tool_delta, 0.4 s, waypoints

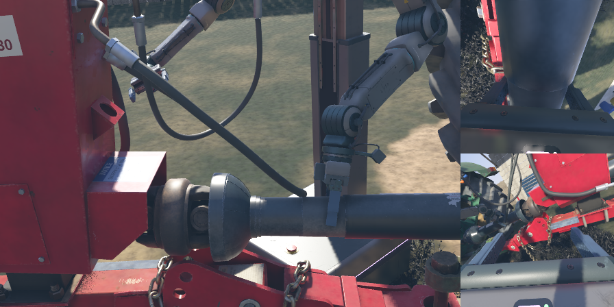R -310 502 1617, 14 7 -99, -92 38 -11, 110. L 159 621 966, -20 89 -40, -8 -43 -90, 85. Camera 1315, -4 42 91, 100 9 0

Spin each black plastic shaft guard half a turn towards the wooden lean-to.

R500500500 L501499500541500494494
